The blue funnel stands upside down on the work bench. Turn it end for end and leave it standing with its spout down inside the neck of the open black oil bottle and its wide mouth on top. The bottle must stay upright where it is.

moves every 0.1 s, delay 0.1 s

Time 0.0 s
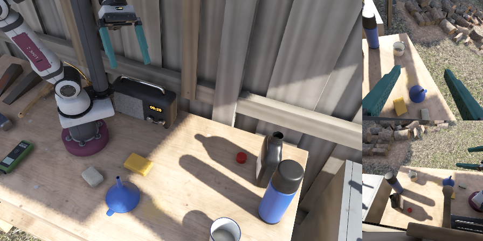C548 R469623403529561427419475447080

hold
R500502497
R501506492500499500500
R502513485500497500500
R503520479499495501500
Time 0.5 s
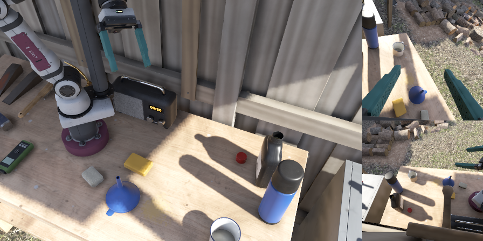C548 R470625400530561427420475446080

R505526472499494501500
R507532468499493501500
R508537467498492500500
R508539467498492500500
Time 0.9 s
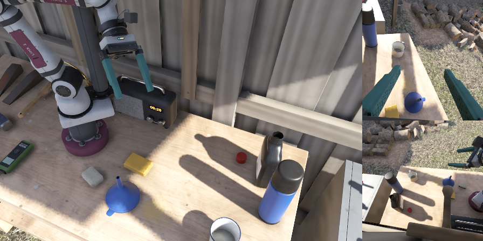C548 R473637388535561429425472440080

R508540468499491500500
R507540469499491500500
R506541470500490500500
R504541473501488501500
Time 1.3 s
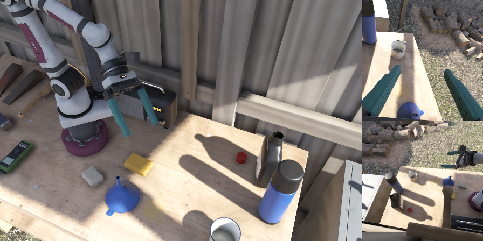C548 R476654374544560433434471431080

R501535479501489500500
R499525487502492500500
R499518490501494500500
R498515490501494500500
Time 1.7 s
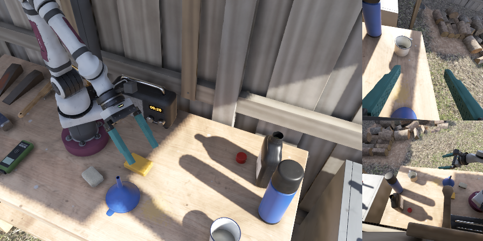C548 R477668366552561441444473422080

R497516491502494500500
R493522490503491500500
R487531489505486499500
R479536492506483497500
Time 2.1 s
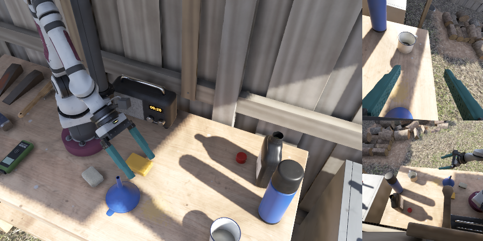C548 R475676361560563450454475415080

R473536497507481496500
R465535504508479495500
R457535511508478494500
R454534518508478492500
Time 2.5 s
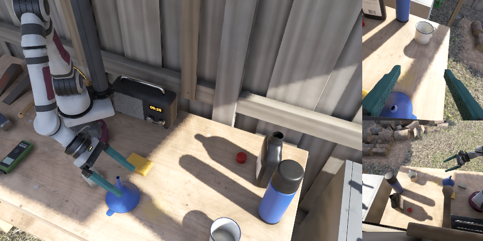C548 R461692361575562477480488403080

R453533522507478490500
R459532523506481490500
R469530521505484492500
R483526516503489495500
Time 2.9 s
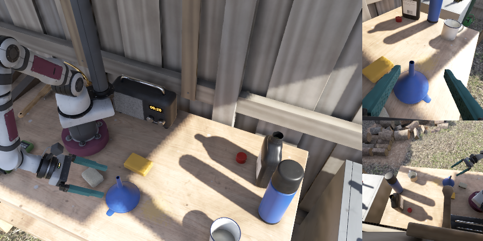C548 R443706370586550507509498400080

R495520509501494498500
R501512503
hold
hold
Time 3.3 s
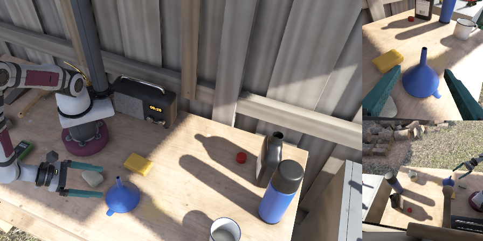C548 R440713373587546515517500401080

hold
hold
R504503501500500499466
R510506501501500498500
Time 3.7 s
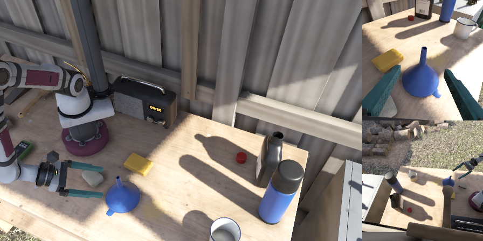C548 R440713373587547515517500401080

R518509502501500496500
R523512503501500494500
R526513504501500493500
R526512504501500494500
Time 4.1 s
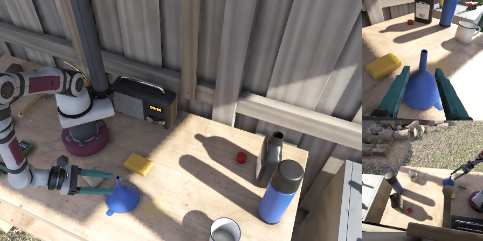C548 R448717375590540516517500401046

R523509503500500495500
R518507503
R513505502500501499500
R509503501
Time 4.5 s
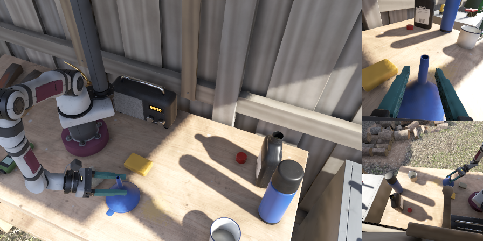C548 R458721376592535516517500402046

R504502501
R501501500
hold
hold
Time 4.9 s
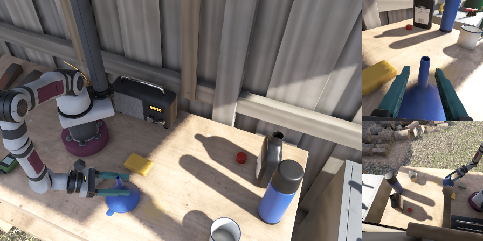C548 R459722377592535516517500401046

R500500500500500500468
hold
hold
hold
hold
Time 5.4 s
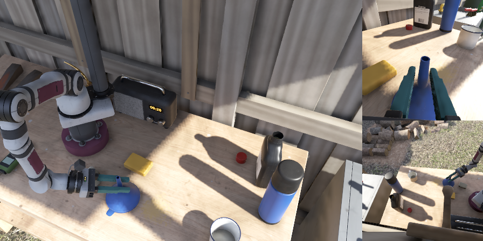C548 R459722377592535516517500401019

hold
R500498500
R500494499500500500495
R501488498501500500500
R503478497503500500500
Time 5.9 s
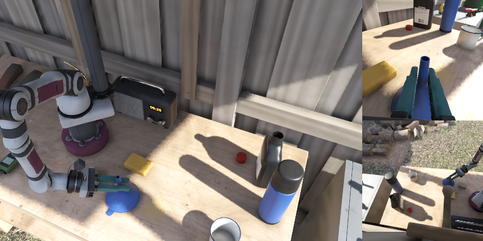C548 R459721376592535516517500401017

R505470494505501500500
R510463490510503499500
R517459488515504499500
R524460490521504499500
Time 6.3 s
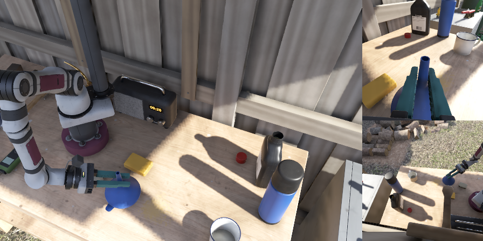C548 R462709374592534517515509401017

R529464494524504499500
R533470498527504499500
R535475502529503500500
R536479506529503500500
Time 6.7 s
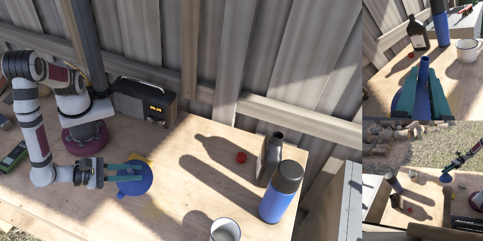C548 R474694371593529523509542410017

R538482507529503500500
R539484508530502500500
R539486509530502501500
R540487509529502501500
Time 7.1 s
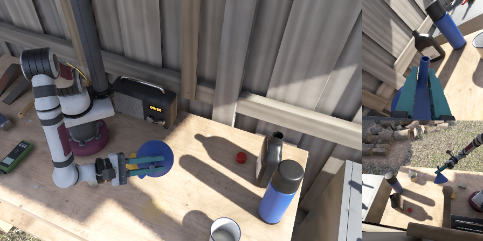C548 R488686374593521530506572431017

R540487509529501501500
R541487509530501501500
R541488509530502501500
R542489509530502502500
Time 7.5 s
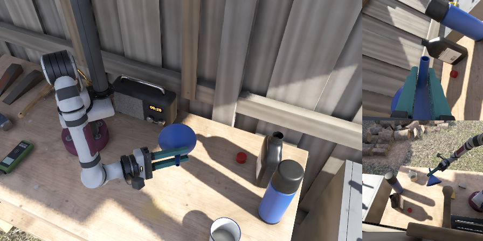C548 R507680379593508536502596473017

R542490509530501502500
R542490510529501501500
R541491510529501501500
R541492510530501501500
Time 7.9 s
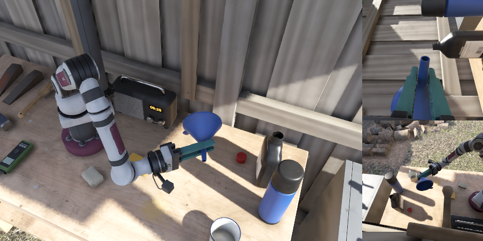C548 R525675383593495535499599516017

R541493510530501502500
R541493510530500502500
R540493510530500501500
R540494510529501501500
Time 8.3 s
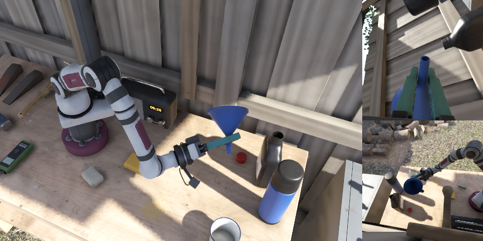C548 R541672387594485532496586552017

R539495510529501501500
R538496510530501500500
R537497511530500500500
R536497511529500500500
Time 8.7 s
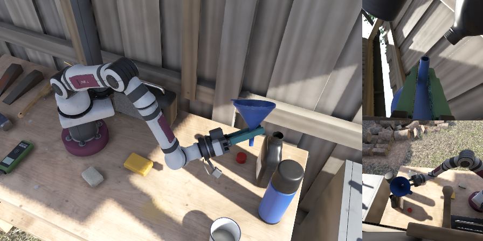C548 R560669393594473522495551586017

R533498510527500500500
R527500508523500500500
R521500507519500500500
R515501505514500500500
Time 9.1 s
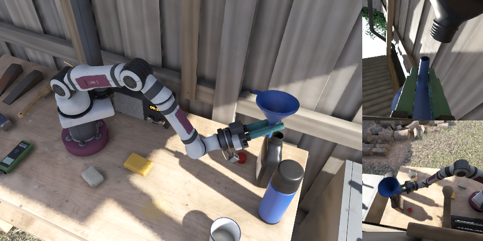C548 R572667397594467512494519598017

R510501504509500500500
R505501502
hold
hold
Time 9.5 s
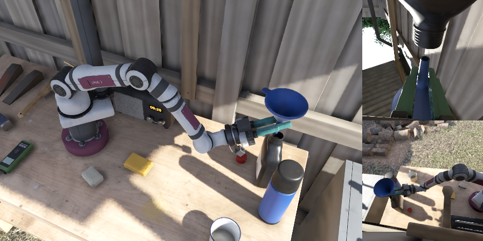C548 R578667399594466506494501600017

R500500499501500500500
hold
R500500500
hold
R502501500
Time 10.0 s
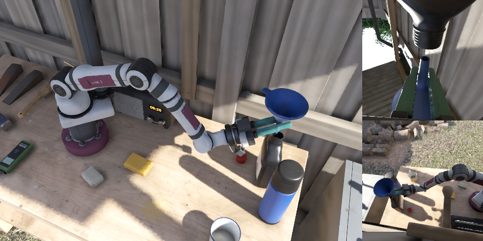C548 R578667399594466506494500600017

R504503500
R506507501
R506512501
R504515501
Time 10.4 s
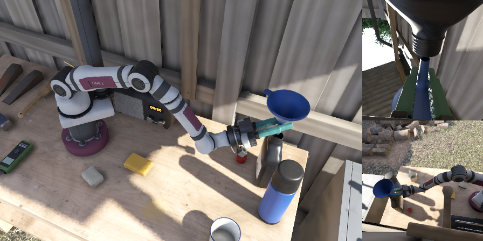C548 R580669399594466506494500600017

R503516500
R502513500
R500510500
R500508500
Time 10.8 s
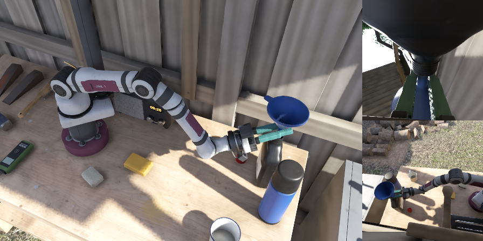C548 R581676399594465506494500600017

R500506500499500500500
R500503500
R500501500
hold
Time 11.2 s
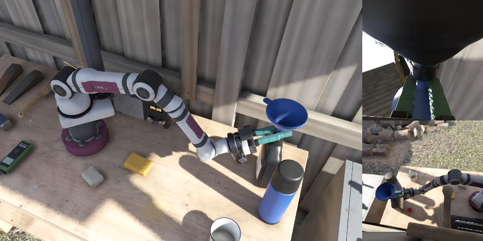C548 R581678399594466506494501600017

hold
R500500500500500500540
R500500500500500500540
R500500500500500500540
R500500500500500500540
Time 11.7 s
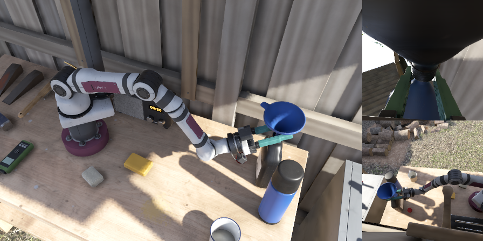C548 R581678399594466506494501600042

R500500500500500500531
hold
hold
hold
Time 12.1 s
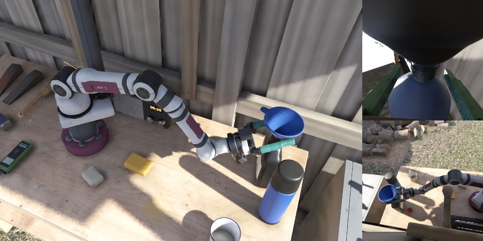C548 R581678399594466506494501600080

R499500500
R495501500
R489503499
R480506499
R471509498
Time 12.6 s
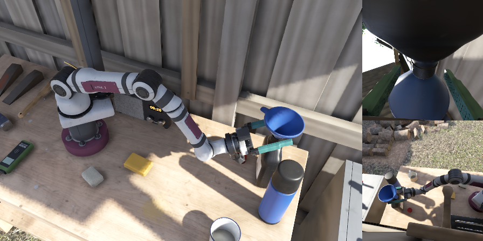C548 R579678399594466506494501600080

R464509498
R460507498
R461505499
R466503499
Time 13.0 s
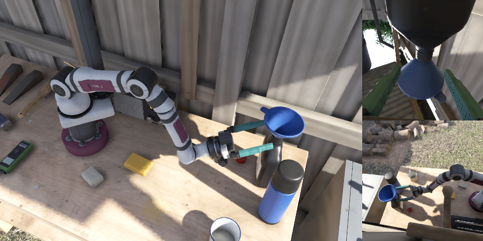C548 R564682398594466506494501600080

R476501499
R485500499
R492500500
hold
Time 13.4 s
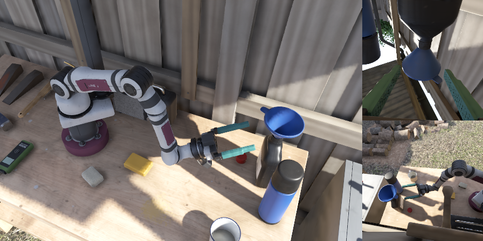C548 R553683397594466506494501600080

hold
hold
hold
hold
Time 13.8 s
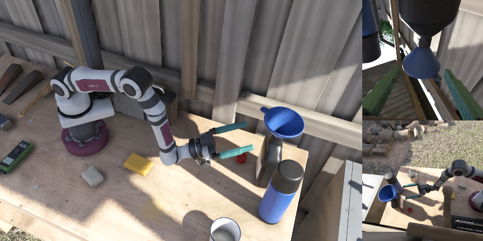C548 R552683397594466506494501600080

hold
hold
hold
hold
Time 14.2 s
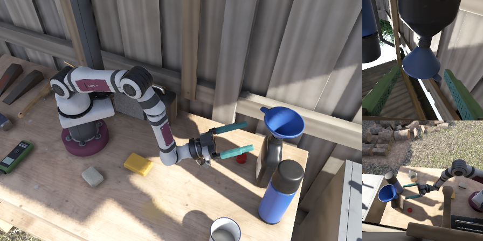C548 R552683397594466506494501600080

done
